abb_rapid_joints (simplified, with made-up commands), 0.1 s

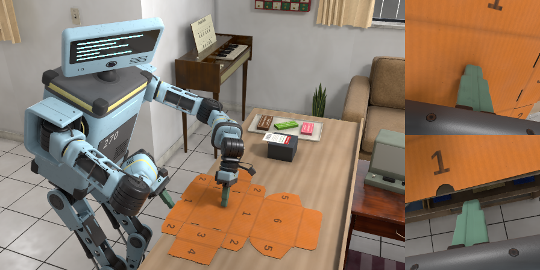R joints 94 17 -114 132 27 -99 121, 345 -53 -15, 58 0 -82, 0 -100 0, 0. L joints 90 18 -78 78 81 -69 56, 545 -9 17, 2 -43 -90, 0 -90 43, 0. Torso joints 444. Base. Camera 942 -1133 935, -35 81 -47, 92 38 -2
T_ROB_R: MoveAbsJ [94.5,17.1,-114.3,131.7,27.2,-99.4,121.0], v10, fine, tool0;
T_ROB_R: g_MoveTo 0.0;
T_ROB_L: MoveAbsJ [90.0,17.7,-77.8,78.3,81.4,-68.8,56.1], v10, fine, tool0;
T_ROB_L: g_MoveTo 0.0;
Set_torso [444.4];
Set_base [0.0,0.0,0.0];

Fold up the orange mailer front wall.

T_ROB_R: MoveAbsJ [94.6,17.1,-114.2,131.7,27.3,-99.4,120.9], v10, fine, tool0;
T_ROB_R: g_MoveTo 0.2;
T_ROB_L: MoveAbsJ [89.4,17.4,-78.0,77.7,81.5,-68.7,55.6], v80, fine, tool0;
T_ROB_L: g_MoveTo 0.2;
Set_base [-0.1,0.1,0.0];
